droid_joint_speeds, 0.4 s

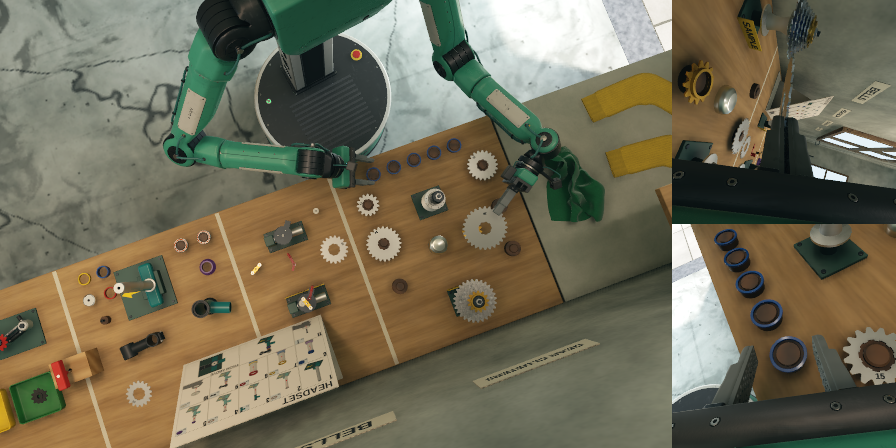R joints 11 40 -38 127 -131 55 -11, 458 -75 50, 37 69 -63, 88 -47 0, 55. L joints 30 6 6 82 -107 77 29, 726 162 144, 44 -87 -22, 14 -17 97, 1. Torso joints 665. Base. Camera 652 -290 1457, -8 4 -100, 48 88 0

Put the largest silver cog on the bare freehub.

[0.00, 0.00, 0.00, 0.00, 0.00, 0.00, 0.00, 0.50, -0.13, -0.07, 0.00, 0.17, 0.45, 0.34, -0.16, 0.99, -0.001, 0.000, 0.000, 0.000]
